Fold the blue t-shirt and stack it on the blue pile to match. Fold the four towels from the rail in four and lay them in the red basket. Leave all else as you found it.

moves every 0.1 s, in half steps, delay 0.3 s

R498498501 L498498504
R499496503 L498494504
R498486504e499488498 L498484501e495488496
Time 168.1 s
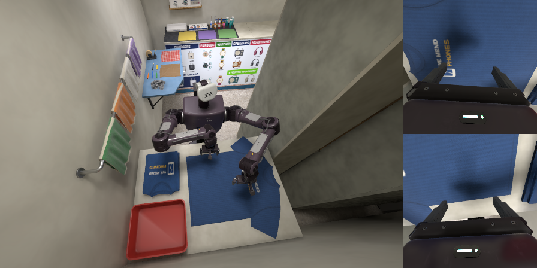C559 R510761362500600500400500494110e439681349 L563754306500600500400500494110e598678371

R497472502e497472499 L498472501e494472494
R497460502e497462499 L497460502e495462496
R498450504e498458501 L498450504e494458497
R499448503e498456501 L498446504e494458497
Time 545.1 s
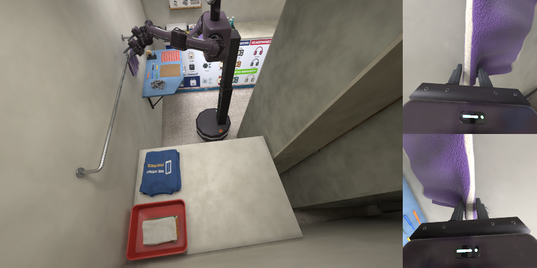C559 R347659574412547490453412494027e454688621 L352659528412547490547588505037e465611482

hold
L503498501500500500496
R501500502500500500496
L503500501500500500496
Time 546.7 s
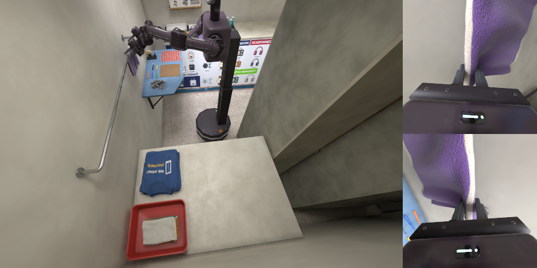C559 R347659574412547490453412494024e454688621 L352659528412547490547588506023e465611481

R517490502 L520490503
R517490502 L520490503
R517490502 L521490504
R518490504 L521490504
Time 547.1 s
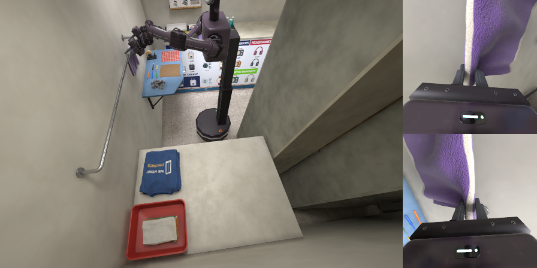C559 R348659574412547490453412495023e454689622 L353659528412547490547588506023e466611480

R518490504 L518490504e498494508
R517490502 L516492505
R517490502 L516492505
R517490502 L518492504
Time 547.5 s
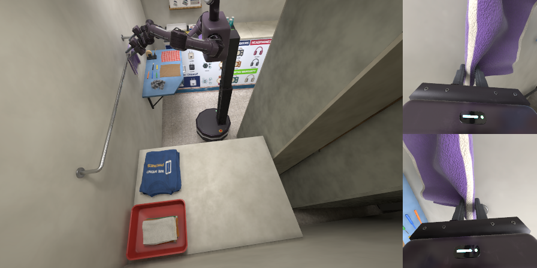C559 R349658574412547490453412495023e454689623 L355658528412547490546588505023e467610480

R518490504 L518490504
R518490504 L518490504
R515492503 L518492504
R508496502500500500505 L514494504500500500505
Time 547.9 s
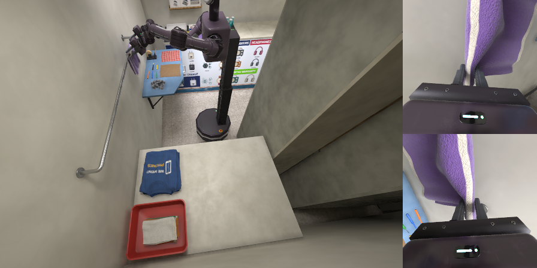C559 R350657574412547490453412495023e454689623 L356657528412547490546588505023e468609480

R498500501502500499500 L500500500500500500505
hold
R497502499 L496500500500500500496
R503498501500500500496
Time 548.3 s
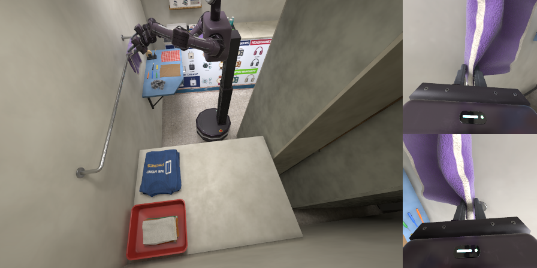C559 R354655575412547490454412495019e455689623 L359656529412547490546589505019e468608479

L500500500500500500497
R500500500500500500497
L497500499500500500497
R500502500500500500497
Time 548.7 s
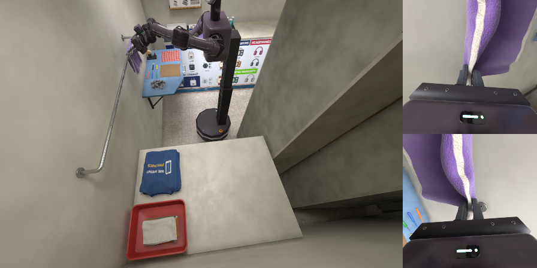C559 R353656574412547490453412494012e454689623 L359656529412547490546588505011e468608479

hold
R498502501
hold
R498502501500500500497 L496498500500498500505
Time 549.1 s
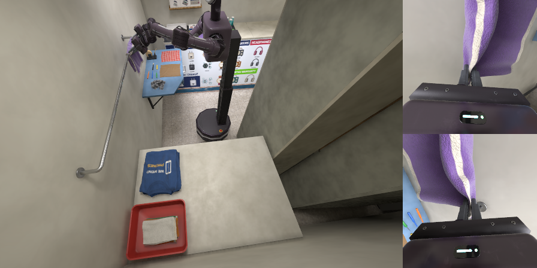C559 R353656574412547490453412494007e454689623 L359656529412547490547588505006e468608479

hold
hold
hold
hold
